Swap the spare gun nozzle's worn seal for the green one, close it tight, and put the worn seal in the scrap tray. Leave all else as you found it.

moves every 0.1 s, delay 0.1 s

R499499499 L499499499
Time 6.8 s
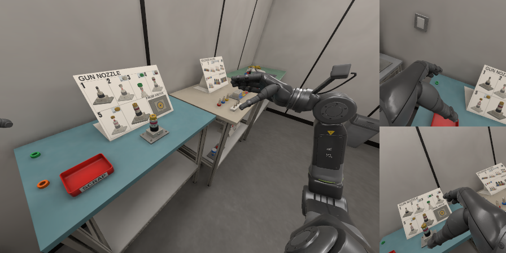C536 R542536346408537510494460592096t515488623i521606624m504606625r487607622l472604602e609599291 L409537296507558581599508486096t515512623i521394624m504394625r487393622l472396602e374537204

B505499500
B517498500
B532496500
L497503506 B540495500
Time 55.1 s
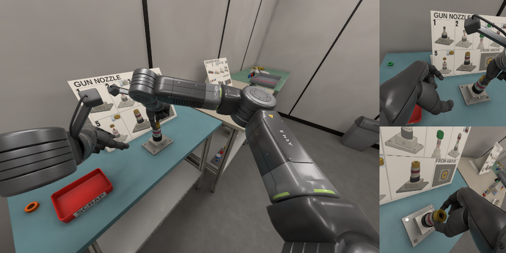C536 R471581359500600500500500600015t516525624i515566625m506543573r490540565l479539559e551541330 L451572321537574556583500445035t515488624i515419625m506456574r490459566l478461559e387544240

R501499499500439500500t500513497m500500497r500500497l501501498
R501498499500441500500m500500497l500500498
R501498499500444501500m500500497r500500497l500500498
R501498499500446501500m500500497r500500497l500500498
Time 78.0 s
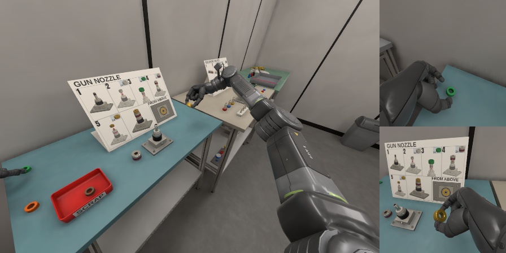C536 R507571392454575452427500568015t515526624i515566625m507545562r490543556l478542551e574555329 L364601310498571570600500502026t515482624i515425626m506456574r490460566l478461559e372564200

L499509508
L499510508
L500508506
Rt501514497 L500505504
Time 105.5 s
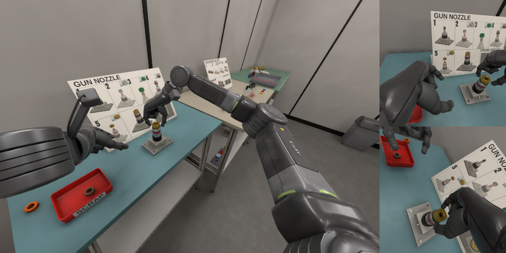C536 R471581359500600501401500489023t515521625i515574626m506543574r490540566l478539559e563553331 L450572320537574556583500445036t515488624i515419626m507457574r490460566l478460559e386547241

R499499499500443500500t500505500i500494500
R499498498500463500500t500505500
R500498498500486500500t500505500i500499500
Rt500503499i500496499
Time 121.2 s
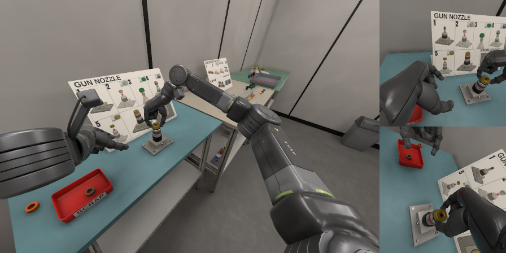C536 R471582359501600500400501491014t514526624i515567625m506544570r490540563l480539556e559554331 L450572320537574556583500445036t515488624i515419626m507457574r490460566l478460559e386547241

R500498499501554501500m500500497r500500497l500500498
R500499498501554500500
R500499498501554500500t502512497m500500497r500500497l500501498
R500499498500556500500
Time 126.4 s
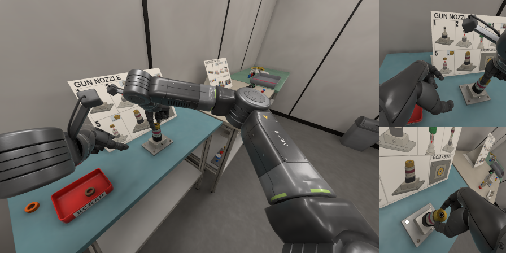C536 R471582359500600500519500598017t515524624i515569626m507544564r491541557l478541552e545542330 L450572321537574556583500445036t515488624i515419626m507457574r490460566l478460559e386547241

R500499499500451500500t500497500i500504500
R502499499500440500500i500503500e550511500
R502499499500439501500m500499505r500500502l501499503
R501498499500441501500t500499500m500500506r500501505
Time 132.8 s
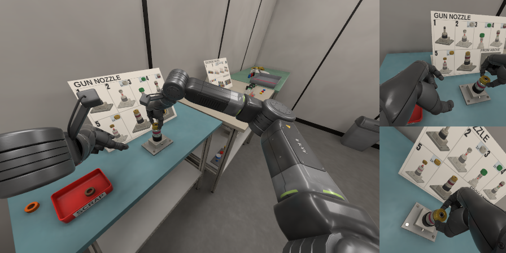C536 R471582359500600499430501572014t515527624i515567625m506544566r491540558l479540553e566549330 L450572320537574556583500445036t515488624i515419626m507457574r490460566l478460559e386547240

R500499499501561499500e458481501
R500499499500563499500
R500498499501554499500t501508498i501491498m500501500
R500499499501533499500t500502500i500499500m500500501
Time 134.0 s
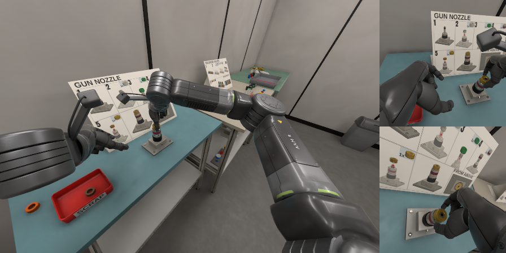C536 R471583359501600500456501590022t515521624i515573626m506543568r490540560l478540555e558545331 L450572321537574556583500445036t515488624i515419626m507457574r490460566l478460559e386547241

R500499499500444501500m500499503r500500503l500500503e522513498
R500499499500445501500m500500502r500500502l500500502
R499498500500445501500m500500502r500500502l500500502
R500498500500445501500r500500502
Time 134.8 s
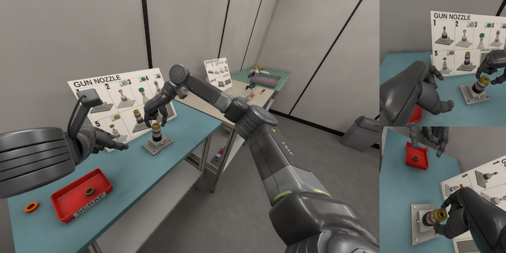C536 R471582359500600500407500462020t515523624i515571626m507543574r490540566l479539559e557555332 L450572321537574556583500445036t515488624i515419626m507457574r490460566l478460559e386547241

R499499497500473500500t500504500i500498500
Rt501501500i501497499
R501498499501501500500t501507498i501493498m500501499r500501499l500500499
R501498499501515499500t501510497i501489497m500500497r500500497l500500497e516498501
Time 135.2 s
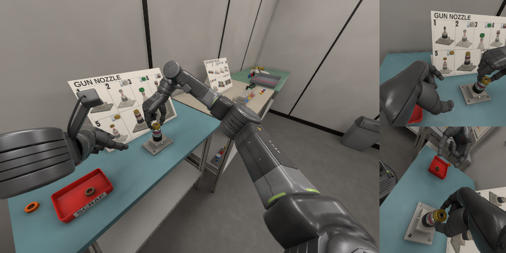C536 R471582359499600500425499434016t515525625i515568626m507543574r490540566l479539560e545555332 L450572320537574556583500445036t515488624i515419626m507457574r490460566l478460559e386547241

R501499500500537499500l501500497
R501498499500553500500t501511498i501489498m500500497r500500497
R501498499500558501500t501512497i502488497m500500497r500500497l501501497e548496496
R501498499501557501500t501513497i502486496m500500497
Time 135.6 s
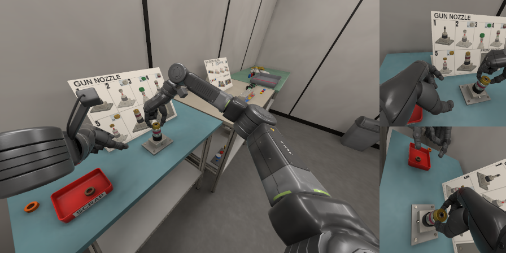C536 R471582358501600500403501477014t515526624i515568625m507543571r490540562l479539557e556555332 L450571320537574556583500445036t515488624i515419626m507457574r490460566l478460559e386547240

R500499499501555501500t502513497i502485496m500500497r500500497
R500499499500554501500m500500497r500500497l500500498
R500499499500554500500m500500497l500500498e498492500
R500498499500554500500
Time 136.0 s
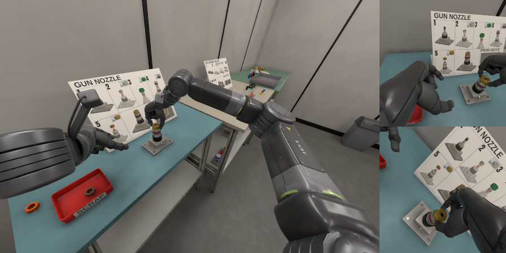C536 R471582359500600500412500547014t515527624i515567625m507544567r491540559l479540554e567551330 L450572321537574556583500445036t515488624i515419626m507457574r490460566l478460559e386547241

R500499499501557500500m500500497r499501498l500501498
R500498499501560500500
R500499499501562499500e454482501
R500499499500562499500m500501499r500502499l500501499
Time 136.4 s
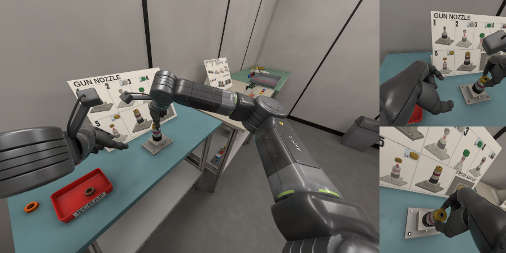C536 R471582359499600500469500595014t515526624i515567625m507543564r490540557l479541552e560547331 L450571320537574556583500445036t515488624i515419626m507457574r490460566l478460559e386547241

R500498499501549499500
R500498498501527499500
hold
hold
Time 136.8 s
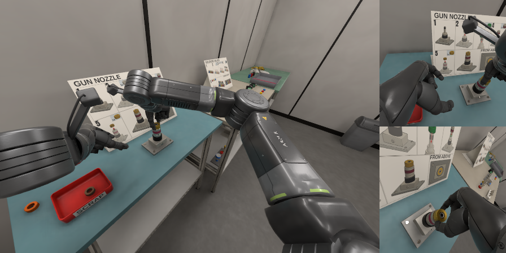C536 R471582359500600500522500597015t515526624i515567625m507544563r490542556l478542551e545543330 L450571320537574556583500445036t515488624i515419626m507457574r490460566l478460559e387547241

hold
Rt501509498i502490498r500501500
R500498499500498500500t500503499i500497499r500501500
R500498499500497500500t500499500i500501500r500499500
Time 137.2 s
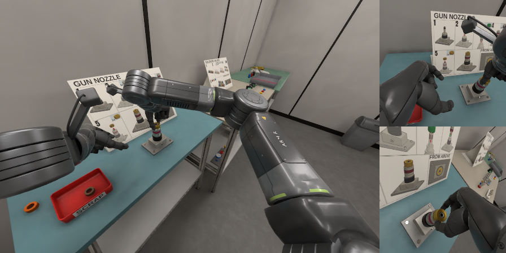C536 R471582358500600500522500597015t515526624i515567625m507544563r490543556l478542551e544543330 L450571320537574556583500445036t515488624i515419626m507457574r490460566l478460559e386547240

R501499499500493500500t500498500i500501500r500499500
R501499499499475500500t500498500i500502500e522500501
R501499499499455500500t500498500i500502500
R501499499500442500500t500496500i500504500
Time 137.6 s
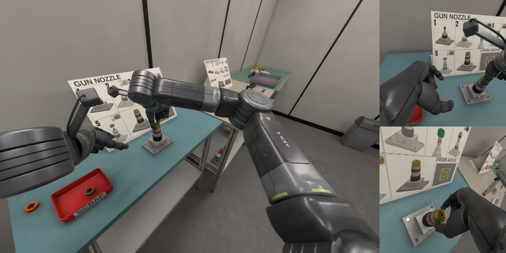C536 R471582359501600500501500600018t515524624i515570625m507544563r490542556l478542551e548543331 L450571320537574556583500445036t515488624i515419626m507457574r490460566l478460559e387547241

R501499499500438501500t500497500m500499504r500499502l500499501e544516499
R501499499500440501500m500499505r500498503
R500498499500442501500m500499507r500499505l500498505
R500499499500444501500m499500506l501499504
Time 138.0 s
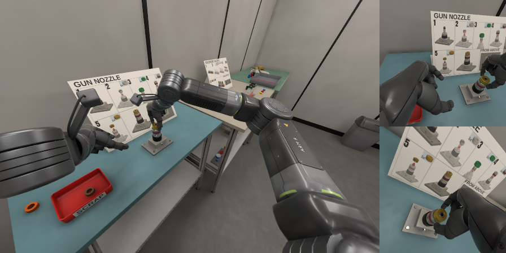C536 R471582358501600500430501571022t515521624i515573626m507543567r490540558l478541552e563548330 L450572321537574556583500445036t515488624i515419626m507457574r490460566l478460559e386547241

R500499500500445501500m499500506r500500503e500513501
R500499500500445501500r500500502l501500504
R499498499500444501500r500500502l500499504
R499499499500442501500t500503500i500495500r500500504
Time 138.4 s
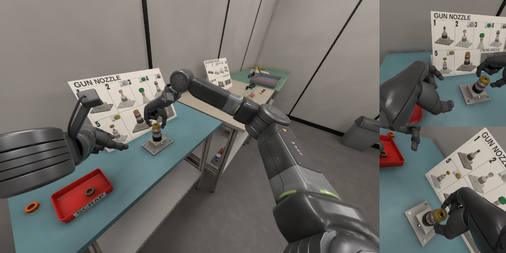C536 R471582359501600500400501506023t515521624i515574626m506543573r490540562l479539557e565553331 L450572321537574556583500445036t515488624i515419626m507457574r490460566l478460559e386547241

R499499499500440501500t500504500i500494500l500500502
R500499499500445501500i500494500
R500499498500466500500t500503501i500494500
Rt500503500i500498499
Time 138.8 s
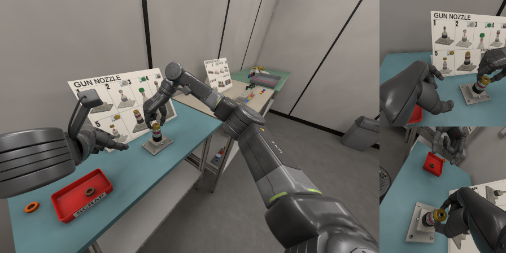C536 R471582359499600500422499437017t515524624i515569626m506543573r490540566l479539560e548556332 L450572321537574556583500445036t515488624i515419626m507457574r490460566l478460559e386547240

R501498498501500499500t500501500i500496499
R501499499501510499500t501515496i502484495m500501499r500500498l500500498e510498501
R501499499500530499500t503527491i505472490m500500497r500500497
R501499500500548500500t505534486i506466485l501500497
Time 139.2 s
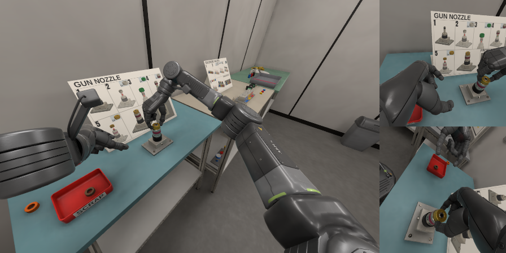C536 R471582359500600500420500440014t514526624i515567625m506544573r490540565l479539559e546555332 L450572320537574556583500445036t515488624i515419626m507457574r490460566l478460559e386547240

R502498499500557501500t505533487m500500497r500500497e550498498
R501498498501557501500m500500497r500500497l501501497
R501498498501556501500m500500497
R500498499500554501500t507532487m500500497r500500497l500500498
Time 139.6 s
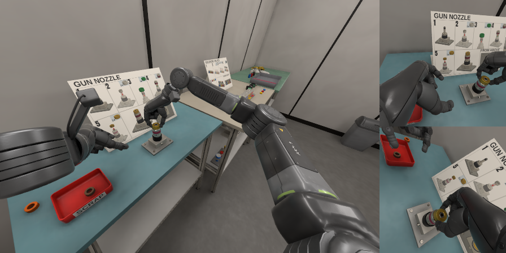C536 R471582359501600500400501508013t513527624i516566625m506544569r490540561l479540556e563554331 L450571320537574556583500445036t515488624i515419626m507457574r490460566l478460559e386547240

R500498499500540501500m500500497l500500498
R500498499501521501500m500500497r500501497l500500498
hold
R501498500t511533487m500501498l500501498
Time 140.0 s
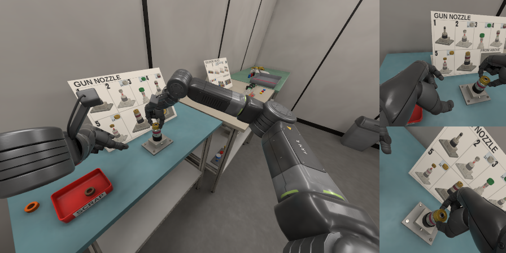C536 R471582359499600500413499550013t511527624i517566625m506543565r491541558l479540553e567551330 L450572320537574556583500445036t515488624i515419626m507457574r490460566l478460559e386547241

Rr499501498
R501498500500504499500
R501498499500513499500t511533486m500501499r499501499l500501499e496492500
R501498499500522500500
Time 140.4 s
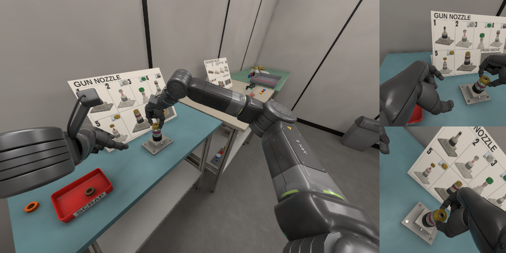C536 R471582359500600500415500552013t512527624i517566625m506544564r490542556l478541552e567550330 L450572320537574556583500445036t515488624i515419626m507457574r490460566l478460559e386547241

R501498499500527500500
R501498499500529500500
R500498499500529500500t512533487i504467486r500501500
R501498499500527500500
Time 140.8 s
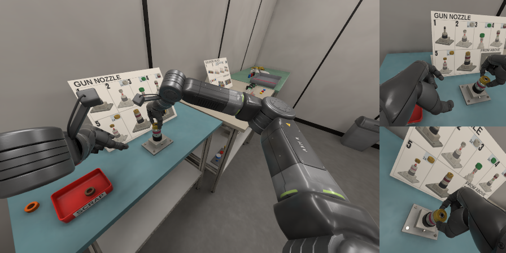C536 R471582359500600500437500578013t510527624i517566625m506545563r490542556l478542551e565547330 L450572320537574556583500445036t515488624i515419626m507457574r490460566l478460559e386547241

R501499499500495500500t516533486
hold
hold
hold
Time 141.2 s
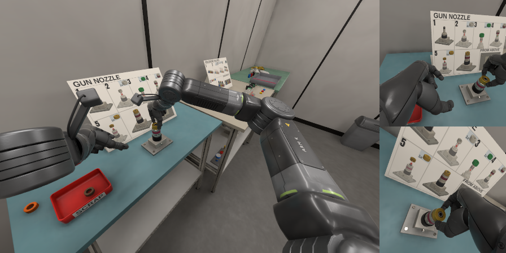C536 R471582359500600500438500578013t515527624i515566625m506545563r490543556l478542551e564548330 L450572320537574556583500445036t515488624i515419626m507457574r490460566l478460559e386547240

hold
R496498495500499500500t508524492i504477492
R495498494500498500500t503507498i501493498
R495498494499497500500t500499500i500501500
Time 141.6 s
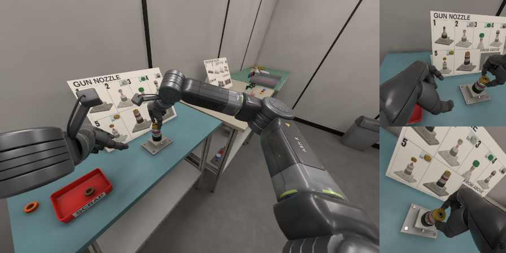C536 R471582359500600500437500578013t514527624i516566625m506545563r490543556l478542551e564548330 L450572320537574556583500445036t515488624i515419626m507457574r490460566l478460559e386547240

R495498495499494500500t502508499i500495499m500498511r500498510l501497508
R496498495500478500500t505522495i503481495m500498509r500498508l501498507
R498499496500461500500t506535488i505469488m500499504r500499503l501499503e510508499
R498499497500464501500t507538484i506464484m500500497r500500497l501501498
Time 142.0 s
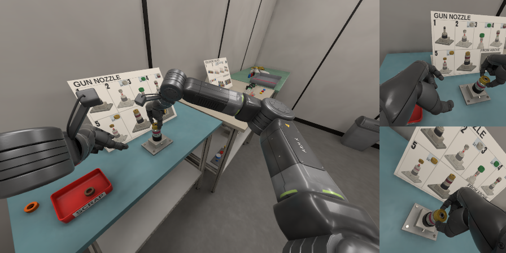C536 R471582358501600500424501565013t513527624i515567626m506543571r490541564l479539557e565548330 L450572320537574556583500445036t515488624i515419626m507457574r490460566l478460559e386547240

R498498498t506537485r500500497
R497498497500496501500t502536485m500500497r500500497l500500498
R497498497500501500500m500500497l500500498
Rm500500497r500501497l500500498
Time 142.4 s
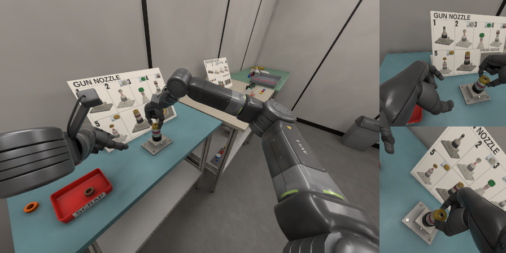C536 R471582358500600500411500546012t517528625i515566625m506543567r490541560l479540554e567550330 L450572320537574556583500445036t515488624i515419626m507457574r490460566l478460559e386547240

R498499497500501500500
Rm500501498r500501498l500501498
hold
hold
R498499497500508501500t501537484m500501499r500501499l500501499
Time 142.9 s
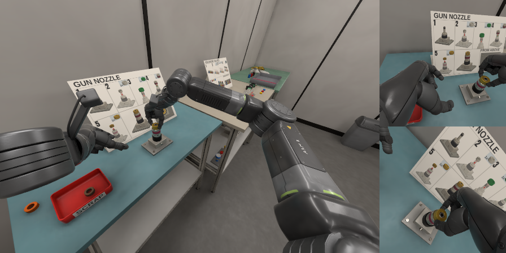C536 R471582358501600500412500548013t516528625i515566625m506544564r490542557l478541552e567550330 L450572320537574556583500445036t515488624i515419626m507457574r490460566l478460559e386547240

R498499497500517501500
R498499497500522500500
R498499498500523500500
R498499498500524500500
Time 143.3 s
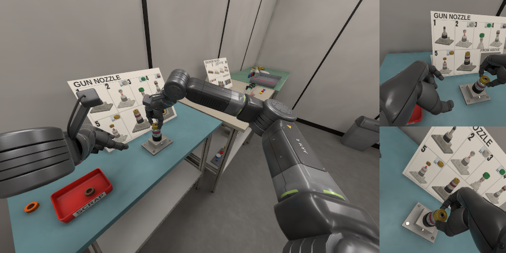C536 R471582358500600500422500562013t512528624i516567626m506545563r490543556l478542551e566549330 L450572320537574556583500445036t515488624i515419626m507457574r490460566l478460559e386547241

R499498499500524500500t509536484
R499498499501523500500
R500498499501524500500t514536485i504467485e484491501
R500498499500524500500
